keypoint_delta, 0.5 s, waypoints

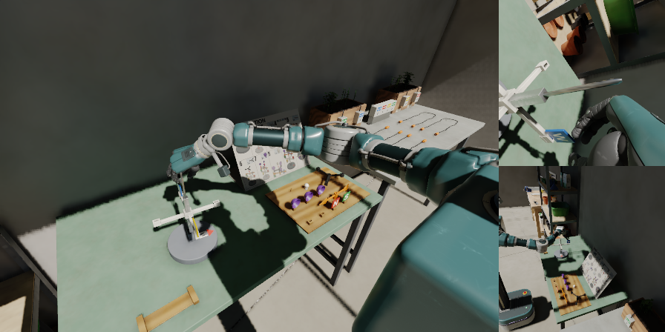R -206 463 615, -22 87 44, -92 -4 -40, 18, tips 15 30 124, 24 63 126, 6 63 125, -10 40 65, -21 39 59. Base. Camera 683, 1 56 83, 100 -2 0

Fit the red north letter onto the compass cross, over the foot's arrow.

R667507555557523438542523470t500499500i499502500m500501500r500500500l500500500 B500500500
